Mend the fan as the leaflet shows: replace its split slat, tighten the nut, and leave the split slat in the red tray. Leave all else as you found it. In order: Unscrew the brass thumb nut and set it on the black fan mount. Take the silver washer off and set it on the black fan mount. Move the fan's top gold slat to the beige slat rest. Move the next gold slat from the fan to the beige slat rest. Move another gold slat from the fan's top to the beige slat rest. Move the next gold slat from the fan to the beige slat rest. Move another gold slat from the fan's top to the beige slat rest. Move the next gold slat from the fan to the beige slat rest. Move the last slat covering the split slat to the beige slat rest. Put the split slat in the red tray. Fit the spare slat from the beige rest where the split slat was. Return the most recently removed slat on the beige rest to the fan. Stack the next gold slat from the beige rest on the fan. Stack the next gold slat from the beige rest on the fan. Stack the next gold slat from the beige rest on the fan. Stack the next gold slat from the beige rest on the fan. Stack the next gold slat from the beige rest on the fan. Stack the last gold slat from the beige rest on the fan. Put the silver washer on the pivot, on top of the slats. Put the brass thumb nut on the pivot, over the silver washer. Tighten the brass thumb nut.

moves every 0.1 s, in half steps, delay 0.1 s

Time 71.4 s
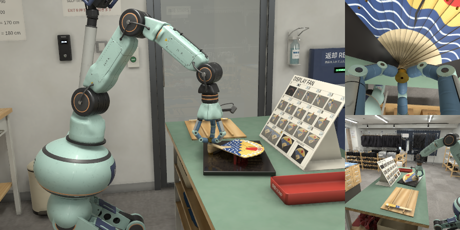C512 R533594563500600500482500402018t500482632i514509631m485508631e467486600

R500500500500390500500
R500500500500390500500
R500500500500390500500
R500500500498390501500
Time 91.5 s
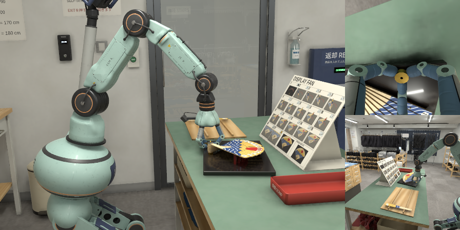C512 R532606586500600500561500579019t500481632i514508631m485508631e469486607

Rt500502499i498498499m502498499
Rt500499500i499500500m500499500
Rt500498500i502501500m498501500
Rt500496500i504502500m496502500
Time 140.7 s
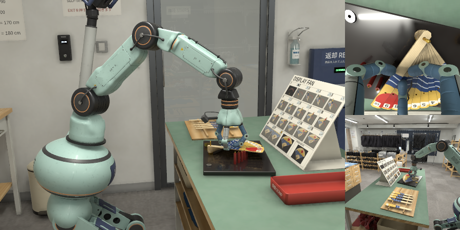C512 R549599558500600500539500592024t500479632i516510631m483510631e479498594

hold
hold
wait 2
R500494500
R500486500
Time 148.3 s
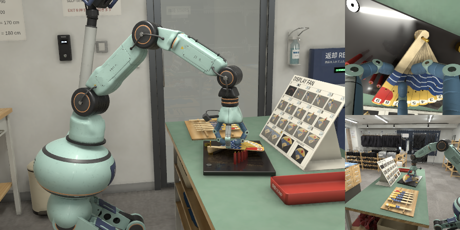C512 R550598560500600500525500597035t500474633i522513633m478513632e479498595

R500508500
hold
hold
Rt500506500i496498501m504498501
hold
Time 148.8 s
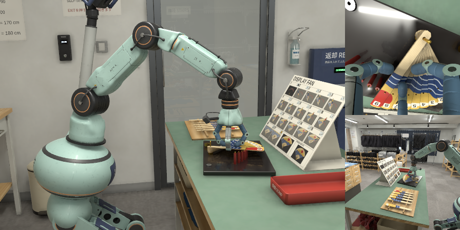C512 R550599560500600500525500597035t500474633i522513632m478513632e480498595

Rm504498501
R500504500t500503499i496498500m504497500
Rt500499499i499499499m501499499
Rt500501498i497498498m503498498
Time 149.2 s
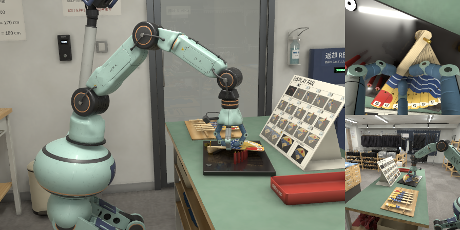C512 R550599560500600500525500597025t500479633i518510632m483511632e480498595

Rm502498498
Rt500503499m502498499
Ri499498500
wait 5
R500494500
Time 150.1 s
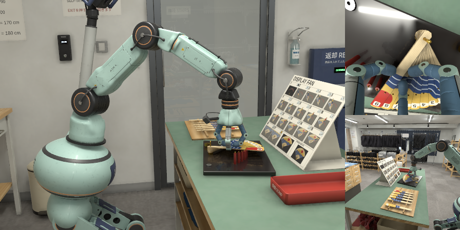C512 R550599560500600500525500597024t500479632i516510632m484510632e480498595

R500484500
R500474500
R498470501i500497499m500497499
R500470500
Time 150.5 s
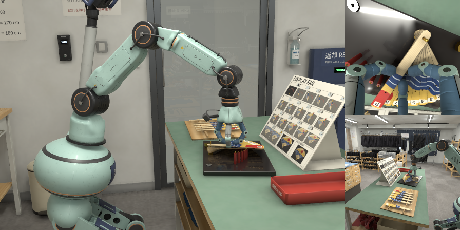C512 R550596560500600500525500597023t500479632i516510632m484510631e479497595

R500474500
R500484500t500503499i497500499m502498499
hold
hold
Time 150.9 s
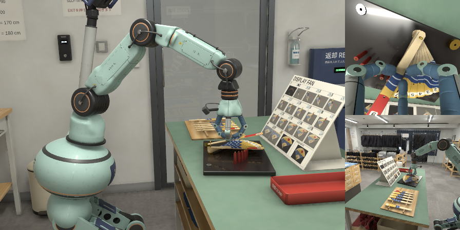C512 R550591560500600500525500597022t500479633i516507631m484510631e477495596

hold
R500508500t500504498m502497499
R500516500
R500520500
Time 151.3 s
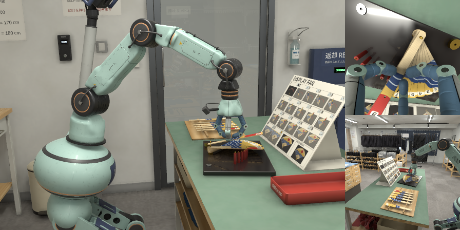C512 R550591560500600500525500597020t500480633i514508630m485511631e477495596

R500522500
R500520500
R500518500
R500518500
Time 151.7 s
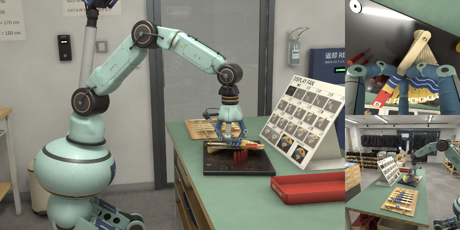C512 R550596560500600500525500597020t500480632i514508630m486511632e479497595

R500518500
R500512500
hold
hold
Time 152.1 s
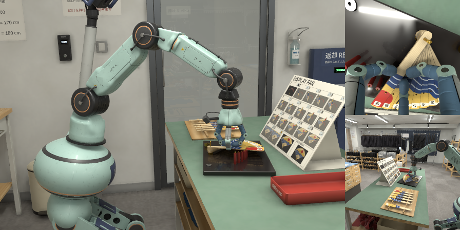C512 R550599560500600500525500597020t500480632i513508630m486511632e480498595

Rt500502499i500500501m500497499
Rt500499500i504502502m497498500
Rt500496500i507504502m493501501
Rt500495501i509505502m492501501
Rt500495501i509505503m493502501
Ri508505503
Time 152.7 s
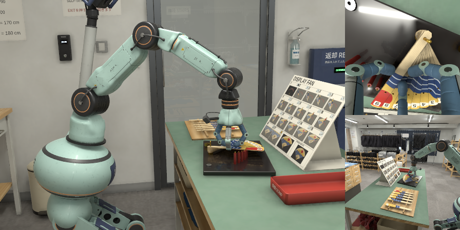C512 R550599560500600500525500597029t500476633i518510630m480512632e480498595

Rt500499500
hold
R500498500i502501502
R500492500m499501501
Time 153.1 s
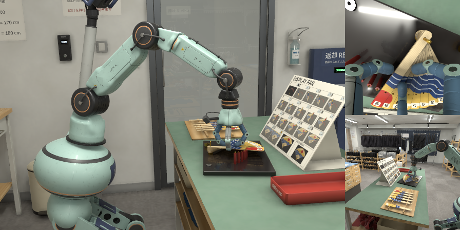C512 R550599560500600500525500597036t500474633i523514633m477513632e480498595

R500490500i500500501
Ri499499500m501500500
R500498500i498499499
hold
hold
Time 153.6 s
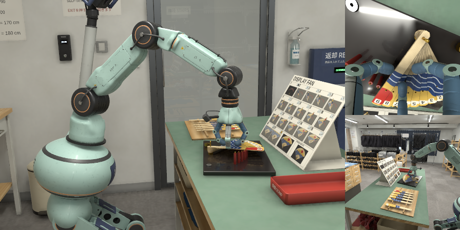C512 R550598560500600500525500597036t500474633i523513633m478513633e479497595

R500504500
R500508500
R500510500
R500508500
hold
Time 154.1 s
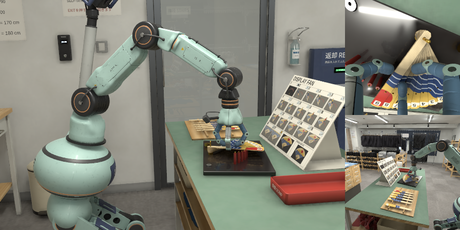C512 R550599560500600500525500597035t500474633i522513632m478513633e480498595

R500504500
hold
hold
Rt500505500i496498501m504498501
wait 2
Rt500503500i496498500m504497500
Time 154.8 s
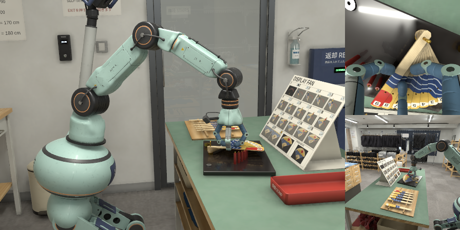C512 R550599560500600500525500597029t500478633i520511632m481511633e480498595

Rt500499499i499499499m501499499
Rt500501498i497498498m503498498
hold
Rt500503499i497498499m503498499
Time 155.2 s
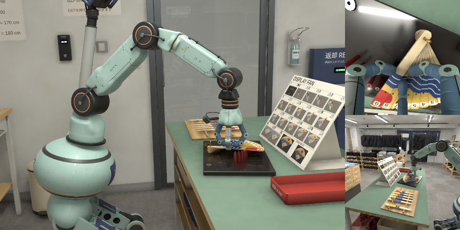C512 R550599560500600500525500597025t500478632i517510632m483510632e480498595

hold
hold
Ri499498499
R500498500m500497499
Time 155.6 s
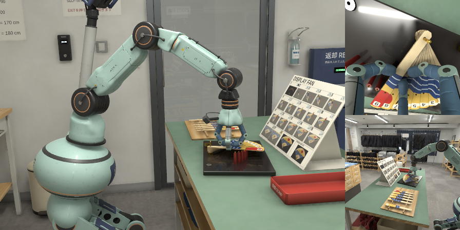C512 R550599560500600500525500597022t500479632i515510631m485510631e480498595

R500488500
R500478500
R500472500
R500470500i501498500
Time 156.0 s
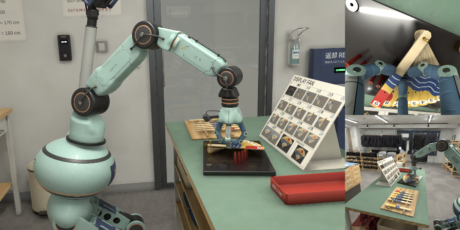C512 R550596560500600500525500597022t500478633i515510631m485510631e479496595

R500470500i499499499m501498499
R500480500
R500492500
R500498500
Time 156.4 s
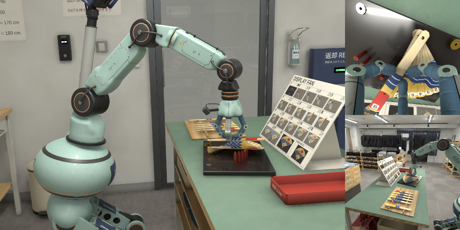C512 R550591560500600500525500597022t500479633i515510631m485510631e477495596

hold
hold
R500498500
R501494504
R498482520500498500500
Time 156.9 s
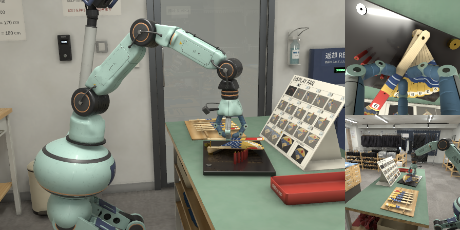C512 R550591560500600500525500597022t500479633i515510631m485510631e477495596

R496474544502494499500
R495482578504490501500
R496494605505486502500
R495500618505484502500
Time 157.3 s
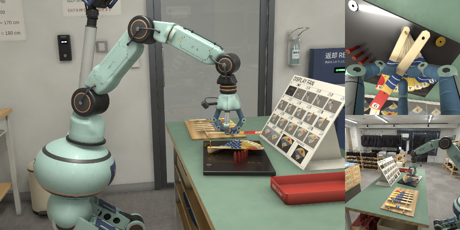C512 R549587570500600502521498598022t500479633i514510630m485510631e475491600

R494498621507484502500
R494498623507484502500i500499500
R492500623507482502500
R492500623508482504500
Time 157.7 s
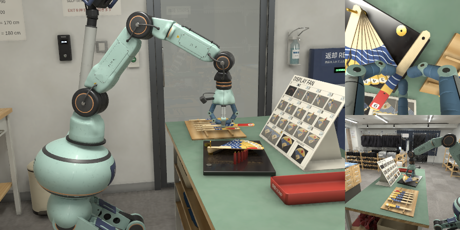C512 R548587600498600505508495600022t500479633i514509631m485510631e471487612

R494502623508484504500
R494506623508484504500
R494514616507484502500
R497540594505486502500
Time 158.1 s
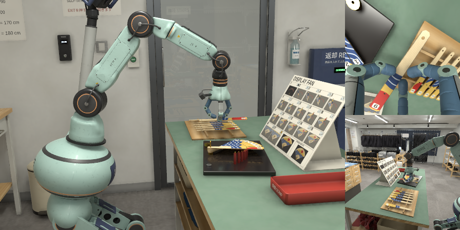C512 R546587623495599509497491600022t500479633i515510631m485510631e471487618

R498564566505490502500
R500566536
R499558515
R499542504
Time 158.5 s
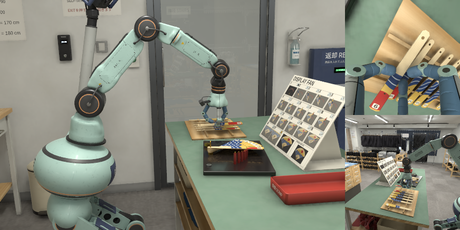C512 R546598639493599511489488599022t500479633i515510631m485510631e476491623

R500528500
hold
R499504498
hold
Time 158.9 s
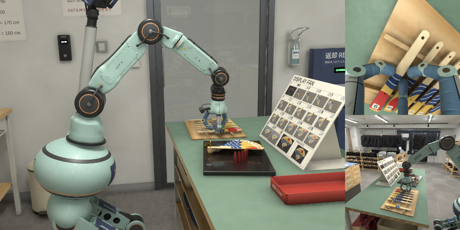C512 R545605639493599512489488599022t500479633i515510631m485510631e478493624

hold
Rt500502499
Rt500501500i500499500m500499500
Rt500499500i501501500m499501500
Rt500496500i503502500m497502500
Rt500495500i504503500m496503500
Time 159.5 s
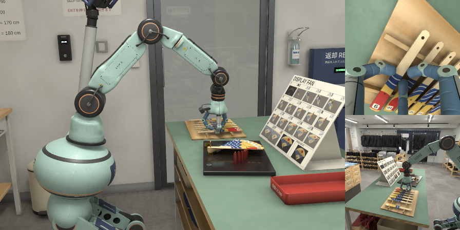C512 R545605639493599512489488599023t500478632i515510631m485510631e478493624

Rt500497500i505502501m495502501
Ri504501501m496501501
Ri503501501m497500501
R500498500i502501501m498500501
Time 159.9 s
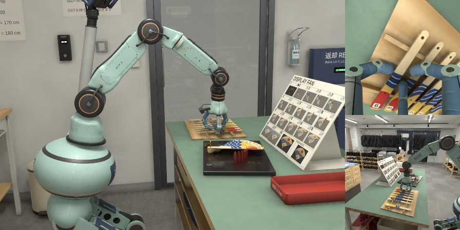C512 R545605639493599512489488599032t500474633i519512631m480512632e478493624

R500490500
R502478499i501500501
R501456491
R500436475499502498500
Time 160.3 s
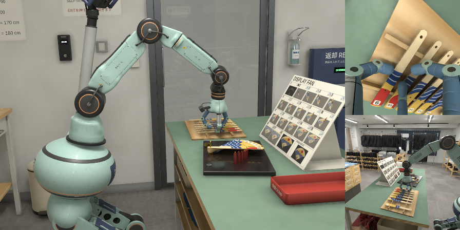C512 R546603639493599512489488599034t500474633i521513632m479512633e477492624

R502434444497504499500
R504446416496506499500
R508462396495510498500
R507478385495510498500
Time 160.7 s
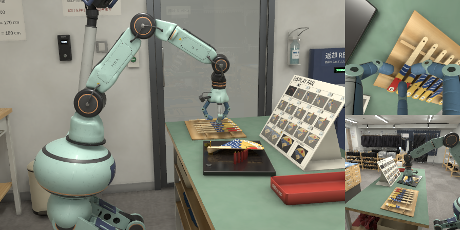C512 R547588625495599510493490599034t500474632i522513633m479512633e471487618

R506492377493510498500
R507498375493512498500
R508500372493512498500
R507500375493510498500
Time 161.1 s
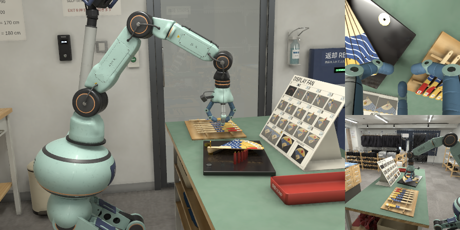C512 R548586598498600507502493600034t500474633i522513633m479512633e472488609

R507502375492510496500
R506506379492512496500
R507522398493510498500
R505542424494506500500
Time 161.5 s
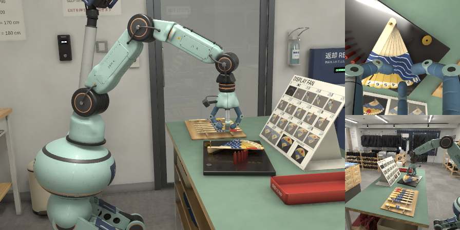C512 R550588571500600502510498599034t500474633i522513633m479512633e476493599

R504548458496504499500
R503542484
R499526496
hold
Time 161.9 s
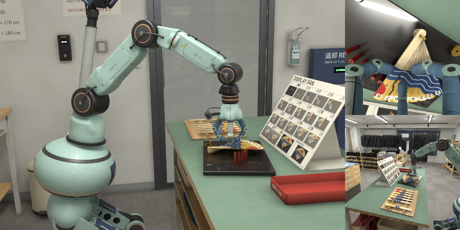C512 R550596563500600501512500599034t500474633i522513633m479512633e479497596

hold
R501500502
hold
hold
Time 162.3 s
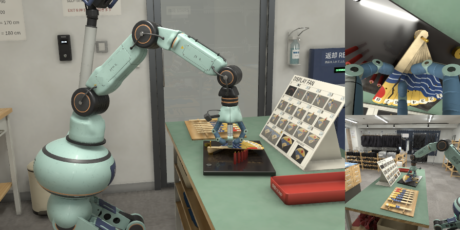C512 R550597563500600500512500599034t500474633i522513633m479512633e479497596

R500508500
R500514500
R502514499
R500510500
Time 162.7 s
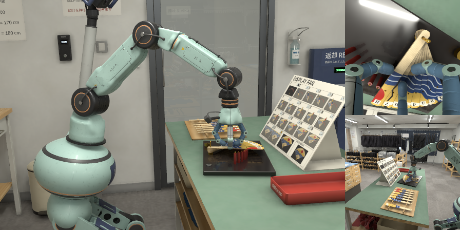C512 R550600563500600500512500599034t500474633i522513633m479512633e480497596

hold
R500504500
Rm499501500
Ri501501501
Rt500505500i496498501m504498501
Rm504498501
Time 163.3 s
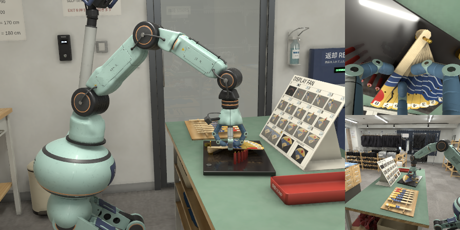C512 R550600563500600500512500599034t500474633i521512632m478512632e480498596

Rt500505500
Rt500504500i496498500m504498500
Rt500499499i499499499m501499499
Rt500501498i497498498m503498498
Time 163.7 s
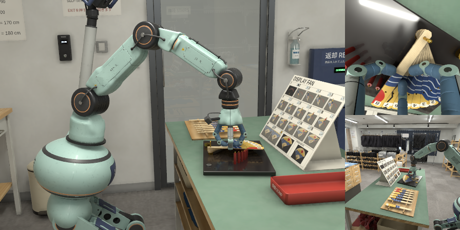C512 R550600563500600500512500599025t500479633i517510633m482511633e480498596

Ri498498498
Rt500503499i498498499m502498499
hold
hold
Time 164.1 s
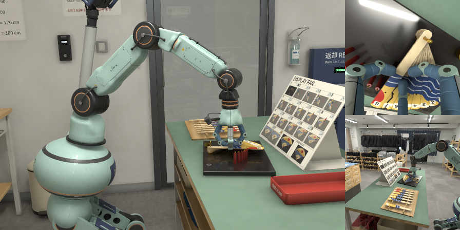C512 R550600563500600500512500599023t500479632i516510631m484510631e480498596

Rt500502500m501497500
hold
hold
R500492500
R498482501
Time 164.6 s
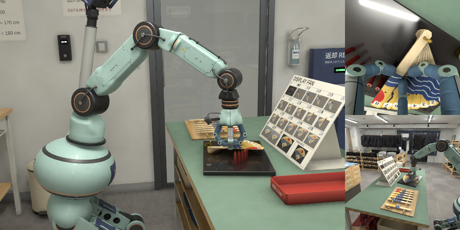C512 R550599563500600500512500599022t500479633i515510631m484509632e480497596

R498474501t500504498i499497500
R500470500
R500468500i498498499m503498498
R500472500
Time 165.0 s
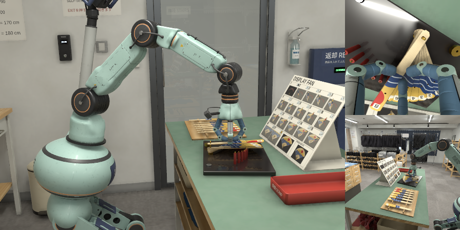C512 R550593563500600500512500599021t500479632i514507631m485510632e478495597

R500484500
R500494500
hold
hold
R500508500
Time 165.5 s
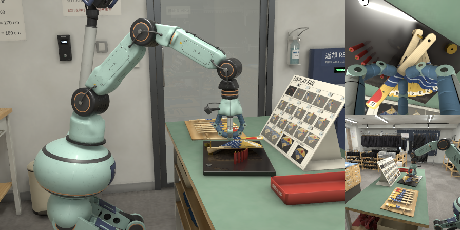C512 R550591563500600500512500599019t500480632i513507630m485510632e477495597

R500518500
R500522500
R500522500
R500522500
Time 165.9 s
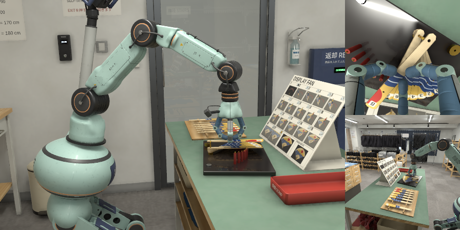C512 R550594563500600500512500599019t500480632i513507630m485510632e478496597

R500522500
R500520500
R502518499
R500512500
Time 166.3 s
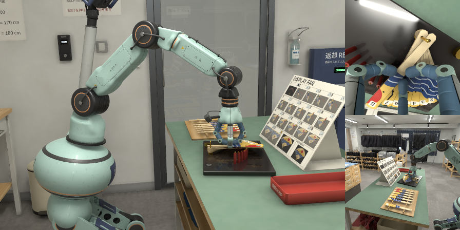C512 R550599563500600500512500599019t500480632i513507630m485510632e479497596

hold
hold
hold
R500500500
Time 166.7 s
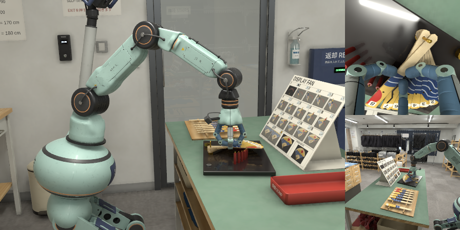C512 R550599563500600500512500599018t500481631i513507630m485510632e480497596

hold
hold
hold
Rt500502500i499500501m503497499
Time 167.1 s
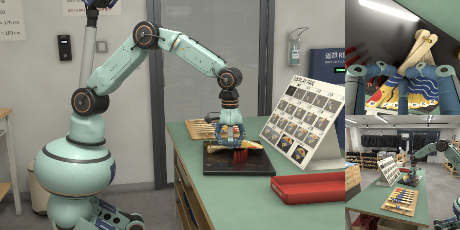C512 R550599563500600500512500599018t500481631i513507630m485510632e480497596

Rt500501500i501501501m501497499
Rt500498501i504503502m498500500
Rt500495501i508505502m494502500
Rt500494501i509505502m493503500
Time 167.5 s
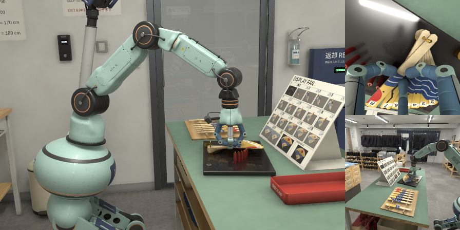C512 R550599563500600500512500599019t500480632i513507630m485510632e480497596

Ri509505503m493502501
Ri508504503m496501500
Ri507504503m499500500
hold
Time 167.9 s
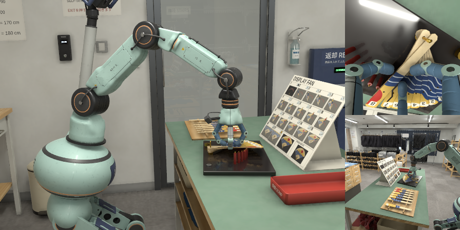C512 R550599563500600500512500599034t500475633i521512631m478513633e480497596

R500500500
R500494500
R500494500
Ri500500501
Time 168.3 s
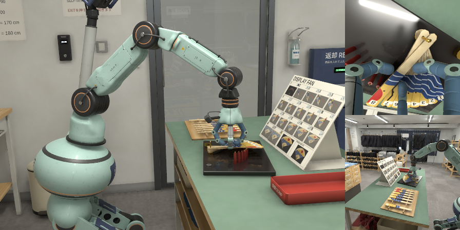C512 R550598563500600500512500599037t500474633i525515633m478513632e480497596

Ri497498499
hold
hold
hold
